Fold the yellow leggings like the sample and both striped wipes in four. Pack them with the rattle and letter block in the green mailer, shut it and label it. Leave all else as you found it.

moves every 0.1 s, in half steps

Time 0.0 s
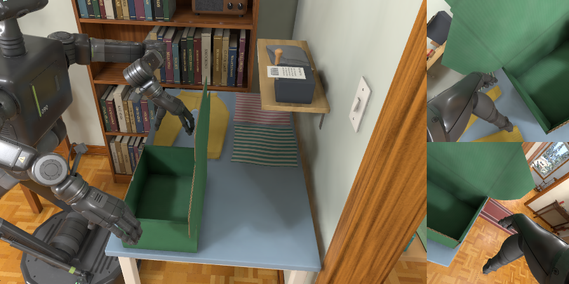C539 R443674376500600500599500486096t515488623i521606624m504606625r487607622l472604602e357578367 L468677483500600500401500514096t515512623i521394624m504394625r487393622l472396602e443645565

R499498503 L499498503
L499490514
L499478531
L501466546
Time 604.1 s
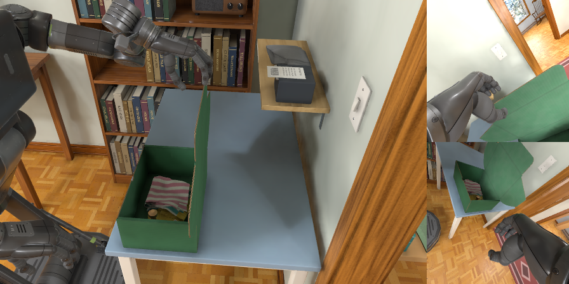C539 R423651340500600500581500559044t515517624i521576625m504576625r487577621l472579610e333579306 L489608439533594498406533507044t515482624i521424625m504423625r488424622l472422609e436616505

L520514502499500505500t500499500i500501500m501500500
L517516502500500507500t500495500i500503500m500502500
L516516500501500506500t500502500i500500501
L516516500501500506500t500497500i500501500m500501500r500504500l500504500
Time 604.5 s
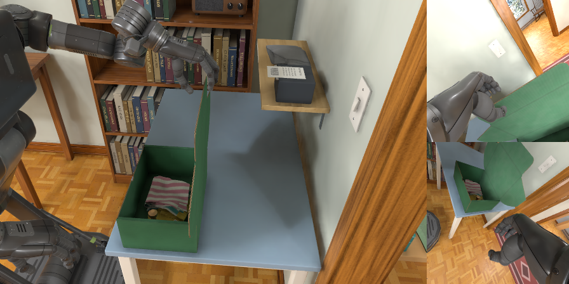C539 R423651340500600500581500559044t515517624i521576625m504576625r487577621l472579610e333579306 L493611439529596498404529507039t515479624i521426626m504425625r488425622l472423609e436616505

L510516501t500492499i500504499m500502500
L504516502499500503500t500498500i500504499m500504500
L499516503t500498500m500501500
L499516503t500503501i500500501m500501501
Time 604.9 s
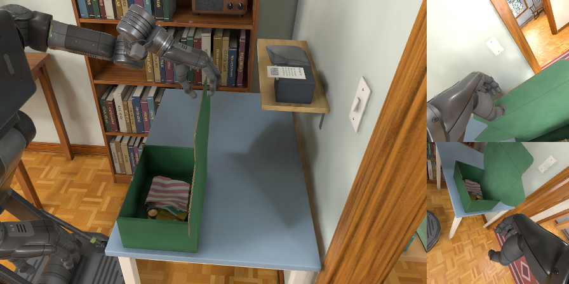C539 R423651340500600500581500559044t515517624i521576625m504576625r487577621l472579610e333579306 L494615438527596498404527507031t515475624i521430625m504427625r488429622l472427609e435617504

L499518503501500502500t500499500m500500501
L499516503t500493499i500503500m500503500
L499510503t500501500i500501500m500502500
hold
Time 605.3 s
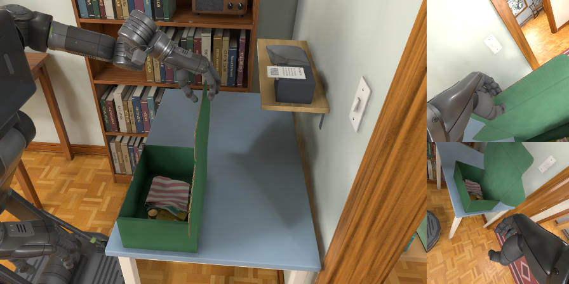C539 R423651340500600500581500559044t515517624i521576625m504576625r487577621l472579610e333579306 L494618438526597499404526507028t515473624i521431625m504429626r488429622l472427609e435619505

hold
hold
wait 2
L497498502
hold
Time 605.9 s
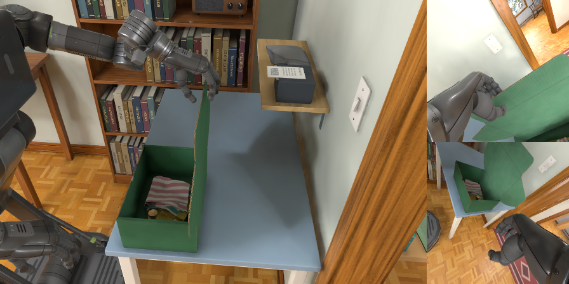C539 R423651340500600500581500559044t515517624i521576625m504576625r487577621l472579610e333579306 L494618438526597498404526507032t515476624i521430626m504429626r488429622l472427609e435619505

L497498502
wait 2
L499500503t500495500i500505500m500506500r500506500l500505500
Lt500490500l500510500
L499502503t500496500i500506500m500506500r500506500l500505500
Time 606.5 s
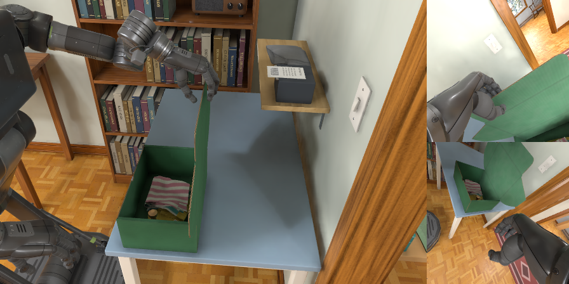C539 R423651340500600500581500559044t515517624i521576625m504576625r487577621l472579610e333579306 L494618438526597498404526507026t515474624i521433626m504433626r488432622l472430609e435619505

L498502504t500496500i500506500m500506500r500506500l500505500
L498502504t500499499i500502499m500502499
Lt501492498i500504499m500502499
L499500503t500498500i500501500m500501500
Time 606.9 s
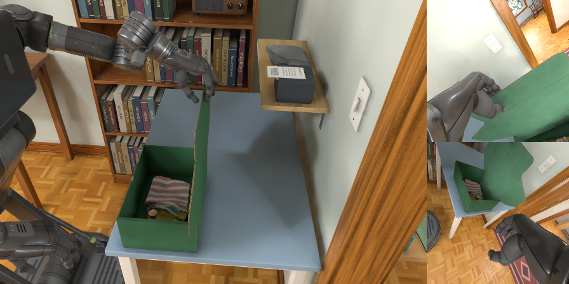C539 R423651340500600500581500559044t515517624i521576625m504576625r487577621l472579610e333579306 L494618439526597499404526507015t515468624i521439625m504438625r488439622l472436610e434620505

Lt500498500i500502500m500502500r500505500l501506500
Lt499503501r500503500l500503500
Lt499498501i500504500m500505500r500506499l500506500
Lr500506499l500506500
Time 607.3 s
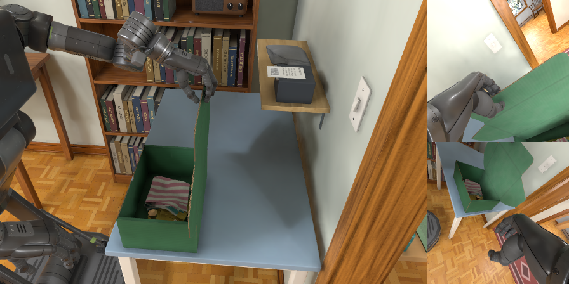C539 R423651340500600500581500559044t515517624i521576625m504576625r487577621l472579610e333579306 L494619439526597499404526507011t515467624i521441625m504440625r488442622l472440610e434620505

Lt500495500i500504500m500505500r500506500l501506500
Lt500494500i500504500m500505500
Lt500499500i500504500m500505500r500501500
Li500504500r500500499l500501499
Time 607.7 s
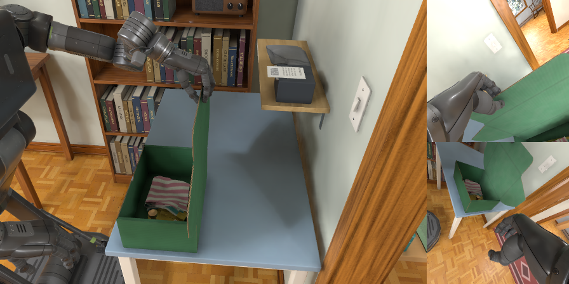C539 R423651340500600500581500559044t515517624i521576625m504576625r487577621l472579610e333579306 L494619439526597499404526507003t515464625i521446625m504447625r487448622l472445610e434620505

Lt501491497i500502499m500501499r500502499l500502499
Lt502484495i500504498m500501498
Lt502479493i500506497m500503498
Lt502481493r501503499l501502499
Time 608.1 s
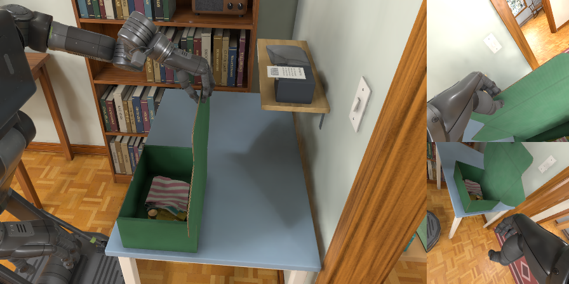C539 R423651340500600500581500559044t515517624i521576625m504576625r487577621l472579610e333579306 L494619439526597499404526507000t515462625i521448625m504448625r487447622l472445610e434620505

Li499507497m501504498r501504498
Ll502503499
Ll501502499
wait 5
L494498501499498494500
L488498502498500488500
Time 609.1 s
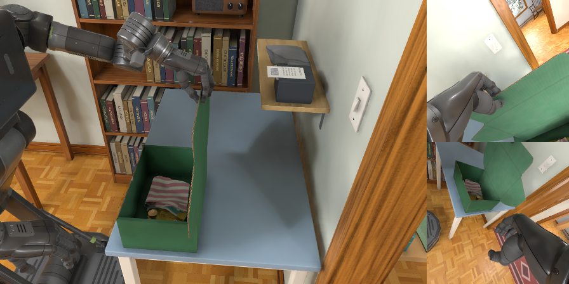C539 R423651340500600500581500559044t515517624i521576625m504576625r487577621l472579610e333579306 L493619439528596498404528507000t515462625i520448625m505448625r487448622l472445609e434620505

L481500504498500480500
L480502505497498479500
L479502503499498478500
L479504503499498478500
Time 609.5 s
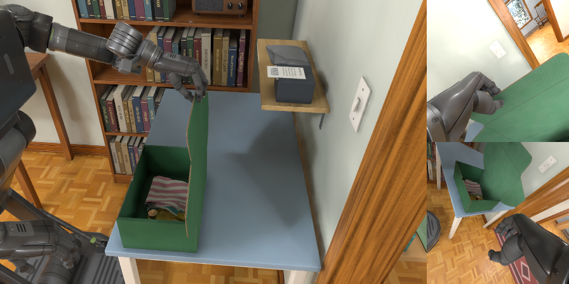C539 R422651340500600500581500559044t515517624i521576625m504576625r487577621l472579610e333579306 L490619439541591497409541507000t515462625i520448625m505448625r487448622l472444609e432624509

L479506503498500476500
L479508503498500476500
L479510503498498476500
L481514504498498476500l502503499e485520518
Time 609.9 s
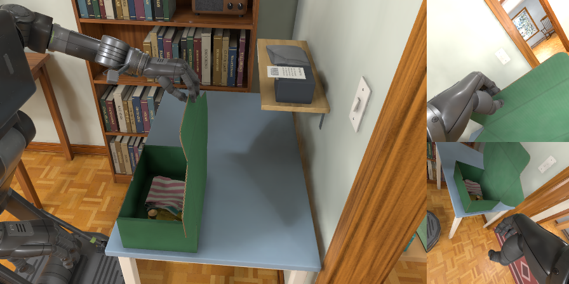C539 R422651340500600500581500559044t515517624i521576625m504576625r487577621l472579610e333579306 L486619439556583496417556507000t515462624i520448625m505448625r487447622l472443610e429629513

L483516503496498477500e485520518
L486518503497498479500
L492516502499498487500
L498514501t502484494r501506497
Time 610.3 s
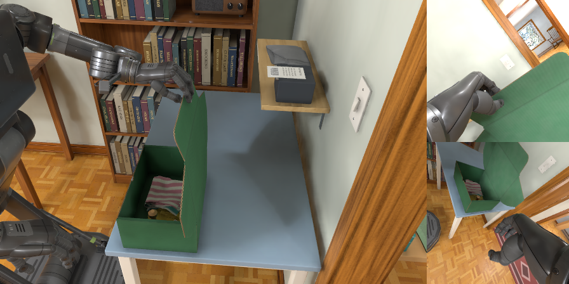C539 R422651340500600500581500559044t515517624i521576625m504576625r487577621l472579610e333579306 L483620439566575495425566506000t515461624i520447625m505447625r487447622l472442610e427632516

hold
L505512501498498501500
hold
hold
L501516502499498489500
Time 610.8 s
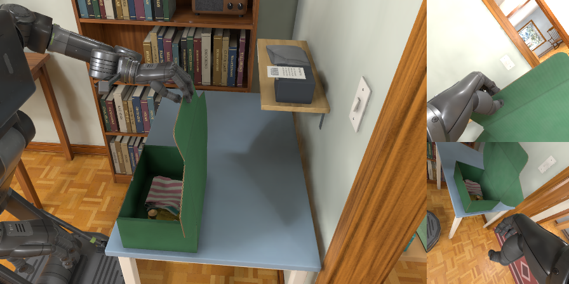C539 R422651340500600500581500559044t515517624i521576625m504576625r487577621l472579610e333579306 L483620439566575495425566506000t514461624i520447625m505447625r487447622l472442610e427632516

L498522504498498476500
L495526503497498467500
L497526502497498467500
L501524502497498479500
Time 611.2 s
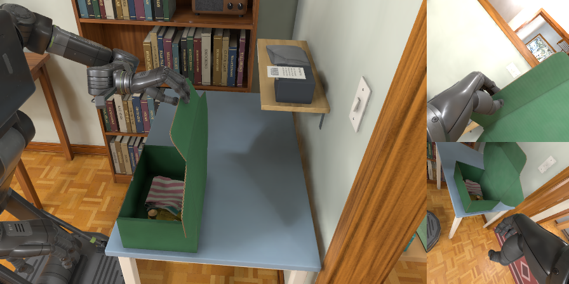C539 R422651340500600500581500559044t515517624i521576625m504576625r487577621l472579610e333579306 L482621439581559494442581505000t514461624i520447625m505447625r487446622l472442610e423637520

L505518501
hold
hold
hold
L501518502498498497500
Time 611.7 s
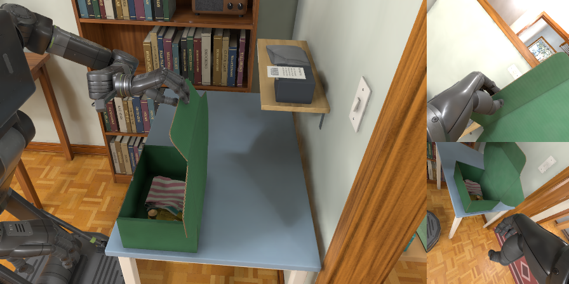C539 R422651340500600500581500559044t515517624i521576625m504576625r487577621l472579610e333579306 L482622439582557494443582505000t514461624i520447625m505447625r487446622l472442610e422638520

L497524502498498492500e492510502
L495528503499498489500
L497530502499498489500
L498530504498498488500t502486495l502504499
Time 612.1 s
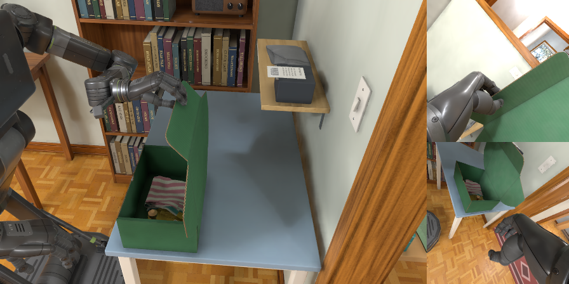C539 R422651340500600500581500559044t515517624i521576625m504576625r487577621l472579610e333579306 L480624439586550493450586504000t514460624i520447625m505447625r487446622l472443610e421639521

L497532502498498488500
L498530501498498492500
L499530503498498497500
L499528503
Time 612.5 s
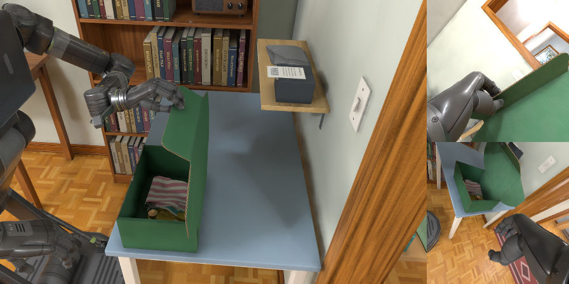C539 R422651340500600500581500559044t515517624i521576625m504576625r487577621l472579610e333579306 L478627440590544493456590503000t514460624i520447625m505447625r487447621l474446609e418643522

L501528502499500503500
L504526502500500504500l499499500
L504526502
hold
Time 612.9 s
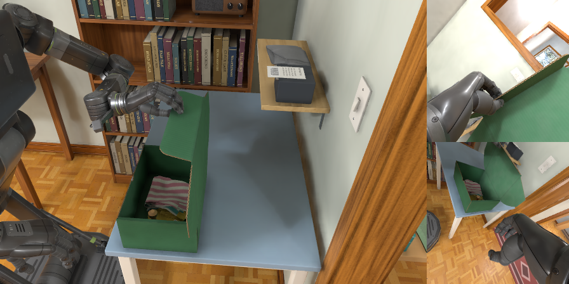C539 R422651340500600500581500559044t515517624i521576625m504576625r487577621l472579610e333579306 L478631440589544493456590503000t515461624i520447625m505447625r487448621l473445609e417644522

hold
hold
L504512502t502489497i500506498m500503499r501503498
L504518502t501496499i500502499m500501500r500501500
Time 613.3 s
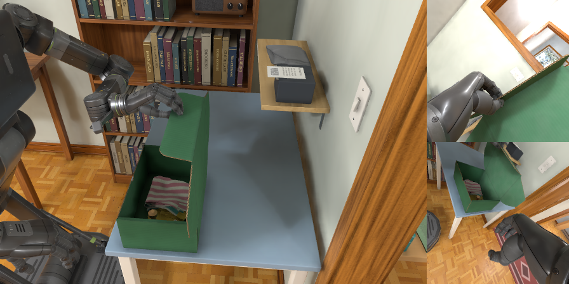C539 R422651340500600500581500559044t515517624i521576625m504576625r487577621l472579610e333579306 L477631440589544493456590503000t515461624i520448625m505447625r488448621l473445609e416644523

L501522502t500501500i500499500m500499500r500499500
L501524502t500500499i499500500m500501500r499500500
L503524501i500500499m500500499r500500499l500499500
L504522502i500501500r500501500e499502498
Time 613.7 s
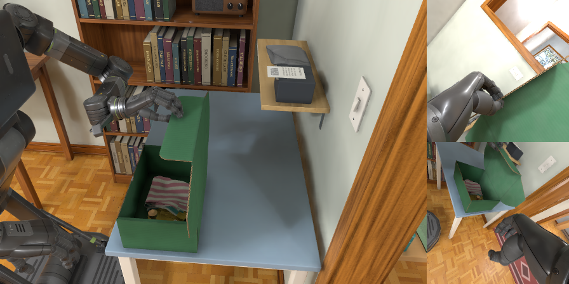C539 R422651340500600500581500559044t515517624i521576625m504576625r487577621l472579610e333579306 L477634440589544493456590503003t515463624i520445625m504445626r487446621l473445609e415646523

L504524502t500503500i500498500m500498499r500497500l500496500
L504524502i500497500m500497500r500494500l500494500
L504526502t500510500i500491499m500491499r501491499l500492500
L504524502t500503500i501495499m500496499r501494500l500496500
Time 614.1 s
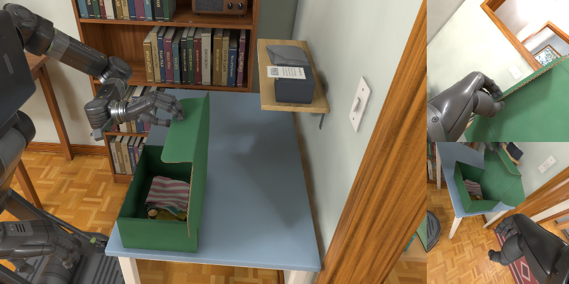C539 R422651340500600500581500559044t515517624i521576625m504576625r487577621l472579610e333579306 L476638440589544493456590503015t514467624i520439625m504437625r487440621l473439609e414646523

L504524502500500504500t500506500i501492499m500493499r500493500l500493500
L505524501i501495499r500494501l500494500
L506524503t500509500i501490499m500492499r500490500l500490500
L508524502t501505500i500494500m500496499l500494500
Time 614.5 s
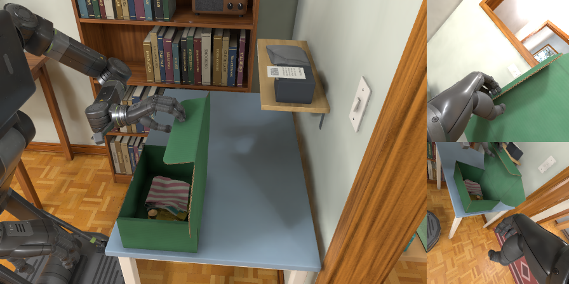C539 R422651340500600500581500559044t515517624i521576625m504576625r487577621l472579610e333579306 L476640440589545493455589503029t514473624i521429624m504428625r487432622l473432609e413648523

L508524502t501507500i500492500m500494499r500490499l500492500
L508524502t500505500i500495500r500492500
L508524502t500506500i500496500m500498500r500493500l500495500
L510524501m500502500e502498496
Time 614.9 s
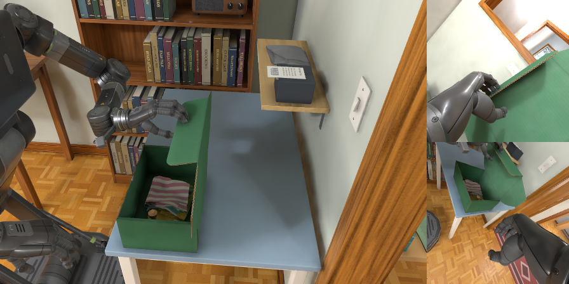C539 R422651340500600500581500559044t515517624i521576625m504576625r487577621l472579610e333579306 L477644440589545493455589503049t515481624i521418624m504416625r487419621l473422609e412649523

L511522503500498504500t500502500i500502501m500505500r500502500
L513518502i500504501m500507500r500504500
L513516502i499505501m500509500r500504500
L513514502i499505500m500510500
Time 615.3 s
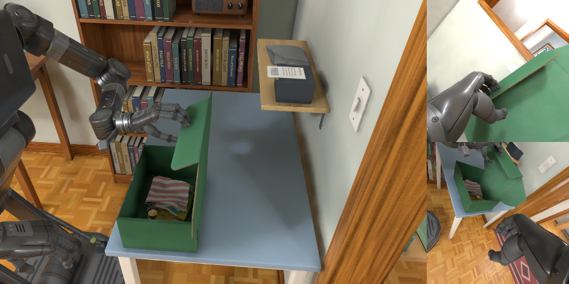C539 R422651340500600500581500559044t515517624i521576625m504576625r487577621l472579610e333579306 L479647439589546493454589503051t515483624i521419625m504417625r487421621l473421609e413648522

Li500505500m500510499
Li500505500m500511499
L506508503
Lm500510499
